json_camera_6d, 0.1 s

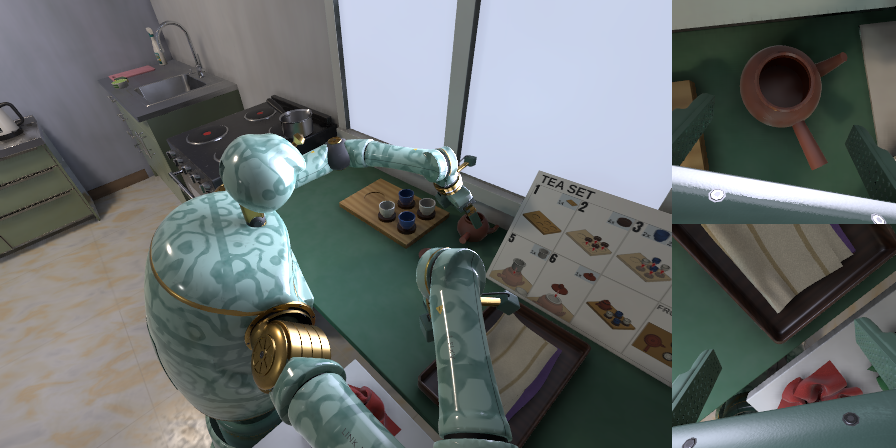R 202 225 602, 21 74 64, 19 62 -76, 110. L 368 -33 969, 55 55 63, 31 57 -76, 108. Base. Camera 1519, -12 -76 -64
{"right": {"position": [0.202, 0.225, 0.602], "rotation": [0.960, -0.281, 0.011, 0.189, 0.616, -0.765], "gripper": 0.110}, "left": {"position": [0.368, -0.033, 0.969], "rotation": [0.777, -0.612, -0.146, 0.306, 0.571, -0.762], "gripper": 0.108}, "base": [0.000, 0.000, 0.000]}

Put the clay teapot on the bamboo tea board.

{"right": {"position": [0.202, 0.225, 0.602], "rotation": [0.960, -0.281, 0.011, 0.189, 0.616, -0.765], "gripper": 0.110}, "left": {"position": [0.379, -0.024, 0.982], "rotation": [0.775, -0.616, -0.139, 0.314, 0.567, -0.761], "gripper": 0.108}, "base": [0.000, 0.000, 0.000]}
